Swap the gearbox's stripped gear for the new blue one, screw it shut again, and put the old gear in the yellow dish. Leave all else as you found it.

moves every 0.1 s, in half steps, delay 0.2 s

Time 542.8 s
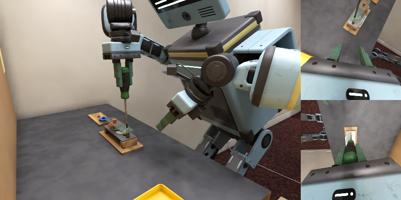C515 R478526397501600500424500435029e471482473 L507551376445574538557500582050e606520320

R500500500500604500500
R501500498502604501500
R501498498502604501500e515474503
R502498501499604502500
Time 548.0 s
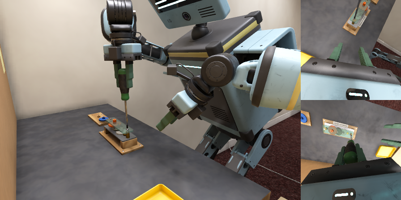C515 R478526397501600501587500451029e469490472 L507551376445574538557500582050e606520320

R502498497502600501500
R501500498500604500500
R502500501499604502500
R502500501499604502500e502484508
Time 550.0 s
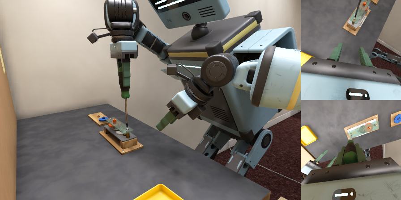C515 R478525397499600500463500593029e476472474 L507551376445574538557500582050e606520320

R499498502500604500500
R500500500500598500500
R501500498500560500500
R500498500500520500500e508490498
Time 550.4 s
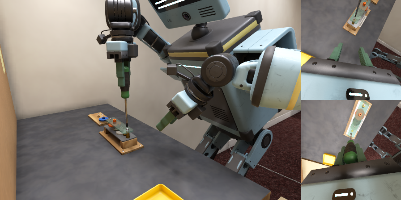C515 R478525397499600500548500588029e480467474 L507551376445574538557500582050e606520320

hold
hold
R502510501
R502518501500492500500
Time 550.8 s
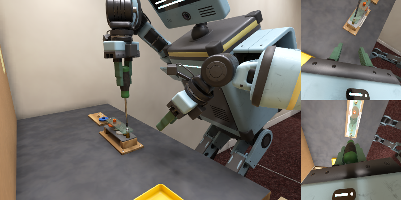C515 R478525397499600500555500583029e481466474 L507551376445574538557500582050e606520320

R500514500500456500500
R500504500500418500500
R500506500500400500500
R500506500500394500500
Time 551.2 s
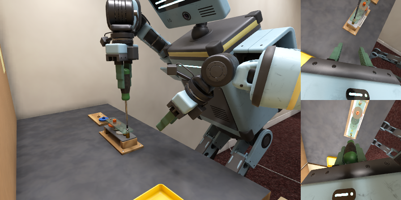C515 R478527397499600500527500596029e479468474 L507551376445574538557500582050e606520320

R500506500500394500500
R498506499501394498500
R498506499501394498500
R500506500500396500500
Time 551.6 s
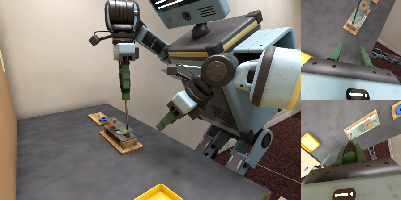C515 R478527397499600499458500591029e476472475 L507551376445574538557500582050e606520320

R500506500500394500500e490518501
R500506500500396500500
R500506500500396500500
R499506502500394500500
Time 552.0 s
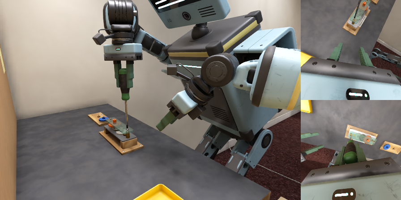C515 R478527397500600499403500525029e473478474 L507551376445574538557500582050e606520320

R499506502500394500500
R499506502500394500500
R501506498502394501500
R501506498502396501500
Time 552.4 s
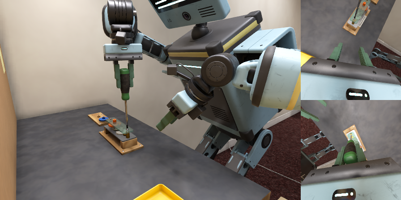C515 R479527397501600499414500448029e470482474 L507551376445574538557500582050e606520320

R500506500500396500500e496514495
R500506500500402500500
R500506500500438500500
R500506500500476500500
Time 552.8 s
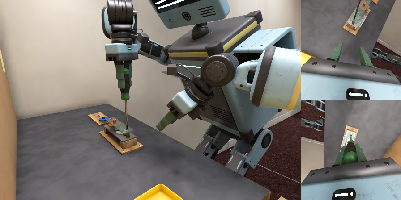C515 R479527397501600499474500403029e470485473 L507551376445574538557500582050e606520320

hold
hold
R500496500
R496488499501502498500
R490478508501516498500
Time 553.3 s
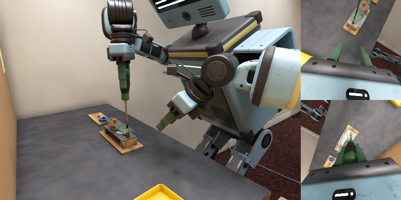C515 R479527397501600499484500401029e470486473 L507551376445574538557500582050e606520320

R485476523500532500500
R472486546499538502500
R455498564500538500500
R445502572501538498500
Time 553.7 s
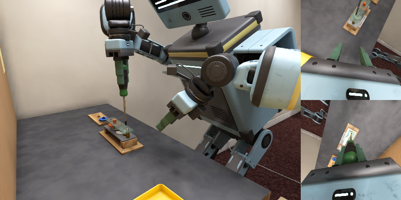C515 R476523401501600499468500405029e468483478 L507551375445574538557500582050e606520320

R445502576501538498500e472494575
R454502570502536501500
R458500563502538501500
R464502551500538500500
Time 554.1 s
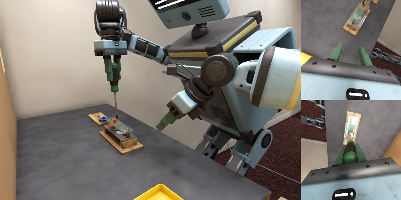C515 R464523417501600499442500418029e461483495 L507551376445574538557500582050e606520320

R475502534500542500500
R489500517500564500500
R498498503500588500500
R501500496502598501500e510478499
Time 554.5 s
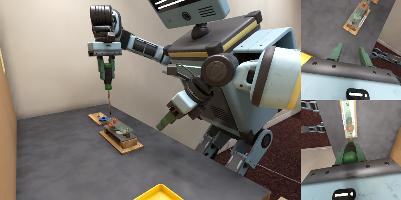C515 R458524427501600499419500442029e459482503 L507551376445574538557500582050e606520320

R500500500500600500500
R498498499500600500500
R500498500500602500500e512476501
R500500500500602500500
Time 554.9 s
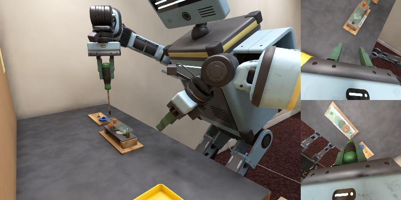C515 R458524427500600499401500513029e461478503 L507551375445574538557500582050e606520320

R500498500500602500500
R500498500500600500500
R499500502500602500500e513476499
R499500502500602500500
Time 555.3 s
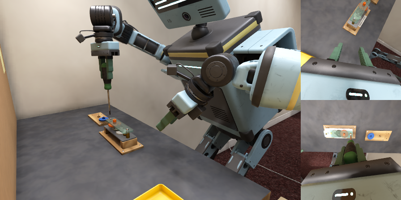C515 R458523426500600499438500579029e464474503 L507551376445574538557500582050e606520320

R502498501500600500500
R501500498502600501500
R501500498502602501500
R500500500500598500500e503496499
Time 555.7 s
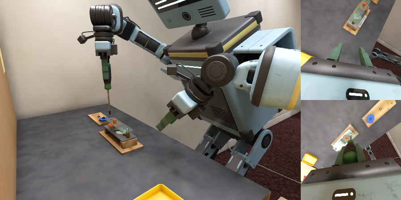C515 R458523427499600500501500600029e466470503 L507551376445574538557500582050e606520320

R499498502500586500500e491514503
R499500502500556500500
R500500500500526500500
R501498498500510500500
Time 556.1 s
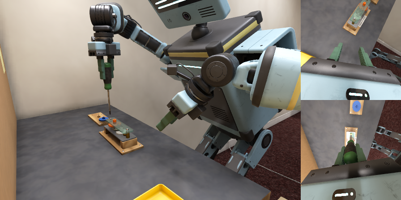C515 R458523427499600501571500570029e466469503 L507551376445574538557500582050e606520320

hold
hold
hold
R502502501
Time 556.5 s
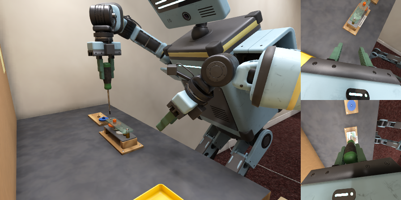C515 R458523427499600501576500565029e466469502 L507551376445574538557500582050e606520320

R504506498
R504508498
R504510501499500502500
R502510501
R500510500
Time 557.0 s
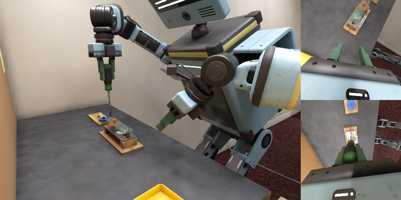C515 R458525426499600501576500565029e466469503 L507551375445574538557500582050e606520320

R500512500
R500510500
R500510500
R502512501
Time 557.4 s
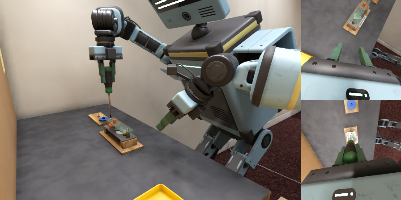C515 R458527426499600501576501565029e466470503 L507551376445574538557500582050e606520320

R500500500
hold
hold
hold
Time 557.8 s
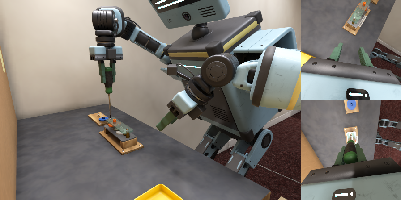C515 R458527426498600500576501565029e466470503 L507551376445574538557500582050e606520320

hold
hold
R502504501
R500508500501492498500
R500508500501456498500
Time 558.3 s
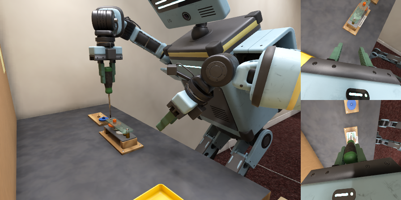C515 R458527426498600501576501565029e466470503 L507551376445574538557500582050e606520320

R500508500501416498500
R500508500501398498500
R500508500501396498500
R498508499501394498500
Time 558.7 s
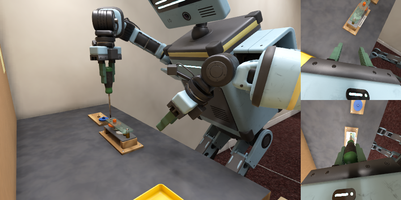C515 R458527426498600500542501591029e463474503 L507551376445574538557500582050e606520320

R500508500501394498500e488524504
R497508501499394497500e489522505
R497508501499394497500e489522505
R502506501500396500500
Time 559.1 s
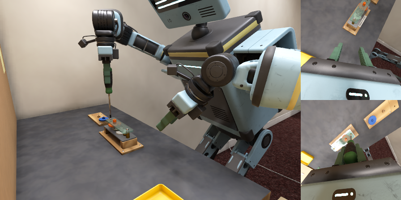C515 R458528426498600500465500594029e461478503 L507551376445574538557500582050e606520320

R500506500500394500500
R502506501500394500500
R502506501500394500500
R498506499501394498500
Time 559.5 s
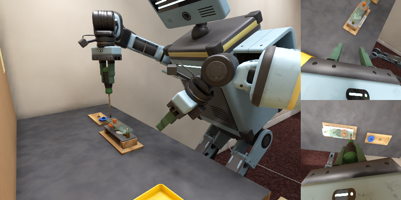C515 R458528426499600499408500540029e459483503 L507551376445574538557500582050e606520320

R500506500501396498500
R501506498501394498500e496516499
R501506498501394498500
R501506498501394498500
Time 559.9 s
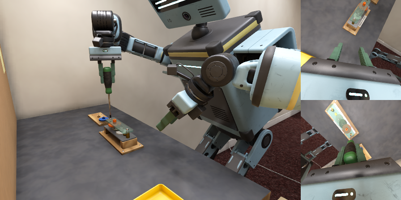C515 R459528426500600499404499472029e458486503 L507551376445574538557500582050e606520320

R499506502499394497500
R499506502499394497500
R499508502499396497500e496516499
R502508501500394500500e498506499
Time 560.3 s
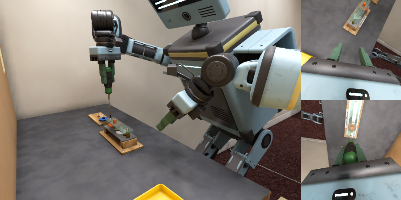C515 R458527426501600499462500407029e457491502 L507551376445574538557500582050e606520320

R502506501500394500500e502492501
R500508500501394498500
R500508500501402498500
R500508500501438498500
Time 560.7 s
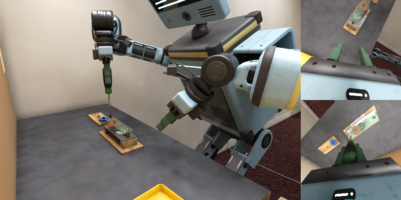C515 R459527427500600500540500408029e457490502 L507551376445574538557500582050e606520320

R500508500501478498500
hold
hold
R500498500e503488502
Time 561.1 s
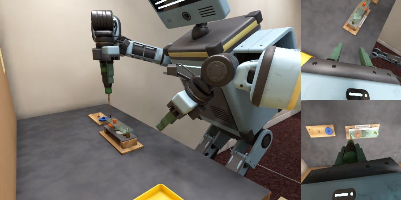C515 R458527427500600500571500429029e457491501 L507551376445574538557500582050e606520320

R500490500501506498500e508472503
R501488498501544498500e509468504
R503492499500584500500e507476507
R500498500500602500500e506482506
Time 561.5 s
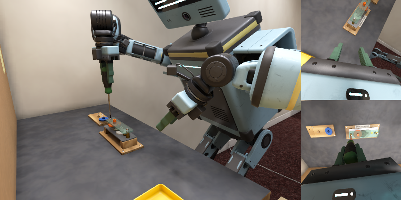C515 R458527426501600501569500428029e458489501 L507551375445574538557500582050e606520320

R500498500500604500500
R500498500500604500500
R499500497500604500500e507480507
R498500499500604500500
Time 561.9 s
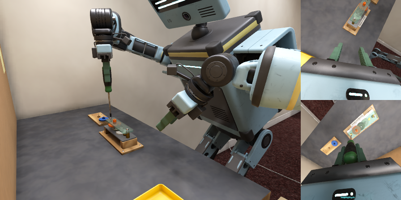C515 R459526426501600500505500400029e459484502 L507551376445574538557500582050e606520320

R500498500500604500500
R500500500500604500500
R503500499499604502500
R502500501499604502500
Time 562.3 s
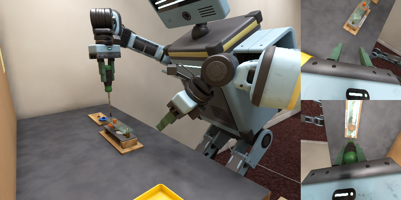C515 R459526426501600499426500433029e461479503 L507551376445574538557500582050e606520320

R497498501498604499500
R499498502498604499500
R500500500500606500500e513476499
R500500500500604500500
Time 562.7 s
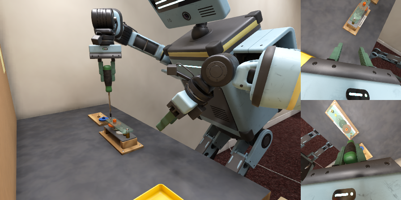C515 R458526426500600498400500507029e462476504 L507551376445574538557500582050e606520320

R501498498500604500500
R500498500500604500500e516474498
R500500500500606500500
R500500500500604500500
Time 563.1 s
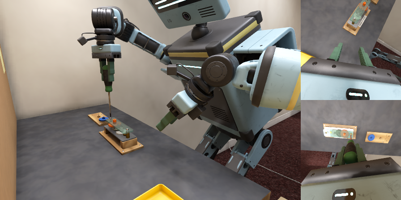C515 R459526426499600499435500576029e465470504 L507551376445574538557500582050e606520320

R498500499500604500500e519472496
R499498502498604499500
R501498503498604499500
R502500501500602500500
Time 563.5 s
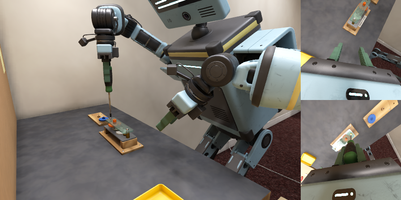C515 R458526426499600500500500600029e468466503 L507551376445574538557500582050e606520320

R500500500500596500500e512488493
R500500500500562500500
R500498500
R500498500500504500500
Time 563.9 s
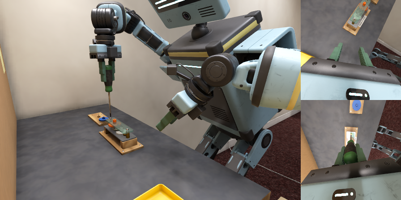C515 R458526427499600500573501568029e472462502 L507551375445574538557500582050e606520320

hold
hold
R501508498e490512501
R501516498500492500500e479526503
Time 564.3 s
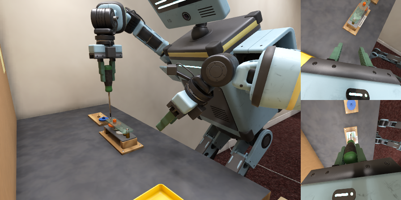C515 R458526427499600501576501565029e472462501 L507551376445574538557500582050e606520320

R500514500500456500500e464548507
R498506499501416498500e465552510
R497506501499398497500
R496506499499394497500
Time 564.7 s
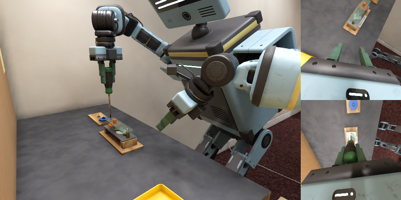C515 R459528426498600501566501575029e468467502 L507551376445574538557500582050e606520320

R500506500500394500500
R499506497500394500500
R500506500500396500500
R501506498500394500500e489522505
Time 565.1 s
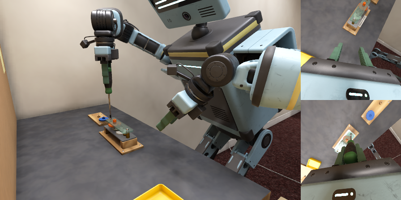C515 R458528426499600500494500600029e463474503 L507551376445574538557500582050e606520320

R501506498500394500500
R501506498500394500500
R499506502498394499500e494512506
R499506502498394499500
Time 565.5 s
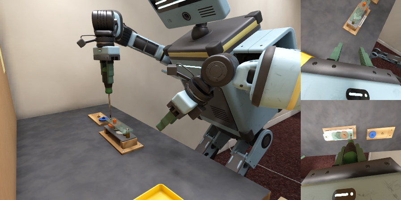C515 R458527426499600500424499565029e461479503 L507551376445574538557500582050e606520320

R501506498500394500500
R500506500500394500500e492518497
R500506500500394500500
R501506498500394500500
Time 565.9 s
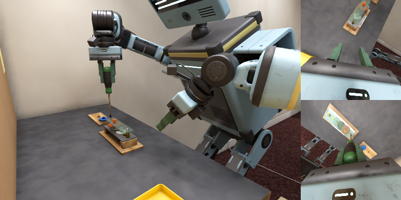C515 R459527426499600499402499482029e459483503 L507551376445574538557500582050e606520320

R500506500500394500500
R499506497501394498500
R499506497501394498500e497514498
R501506498500392500500
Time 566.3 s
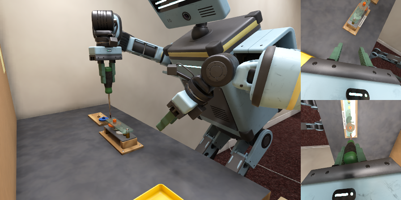C515 R459527426500600499436499423029e458486503 L507551376445574538557500582050e606520320

R499506502498392499500
R499506502498394499500
R502506501500394500500
R500506500500402500500e499502497
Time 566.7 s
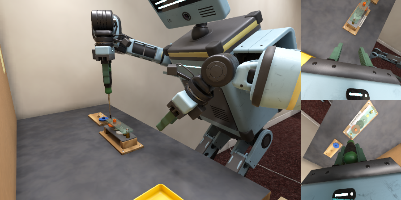C515 R458527426501600500521500402029e457490502 L507551376445574538557500582050e606520320

R499506497501438498500
hold
hold
R500506500
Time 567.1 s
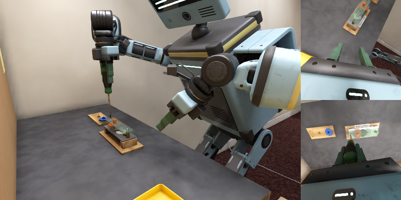C515 R458527426500600500570500429029e457490501 L507551376445574538557500582050e606520320

R500504500
R500496500
R501490498500506500500
R501488498500542500500
R500494500500584500500e505482503
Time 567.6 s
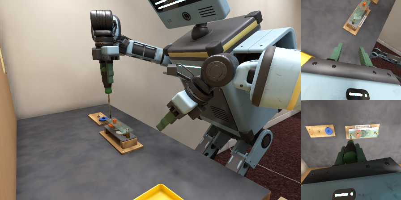C515 R458527426501600500570500429029e457490501 L507551376445574538557500582050e606520320

R500500500500602500500
R501500498500602500500
R501498498500604500500e506482506
R499500502498604499500
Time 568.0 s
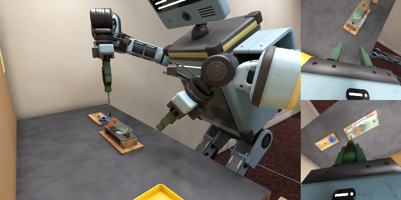C515 R458526426501600500525500403029e458487501 L507551376445574538557500582050e606520320

R499498502498604499500
R500500500500604500500e507480504
R500498500500606500500
R501500498500604500500
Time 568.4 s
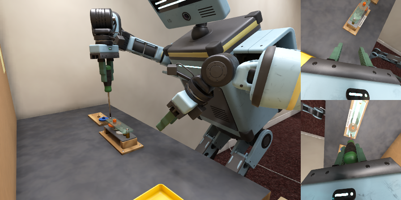C515 R458526426501600499449500414029e459484503 L507551376445574538557500582050e606520320

R501500498500604500500e509480501
R500498500500604500500
R500498500500604500500
R500500500500604500500e512476501
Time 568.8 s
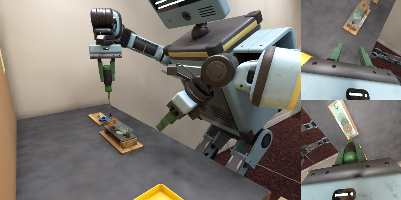C515 R458526426500600499401500487029e461478503 L507551376445574538557500582050e606520320

R498500499500604500500
R498500499500606500500
R500500500500606500500e513476502
R500498500500604500500
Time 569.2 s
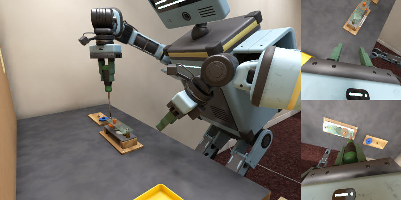C515 R458526426499600499415500553029e463475503 L507551376445574538557500582050e606520320

R502498501500604500500
R500500500500604500500e517474499
R500500500500604500500
R500498500500604500500
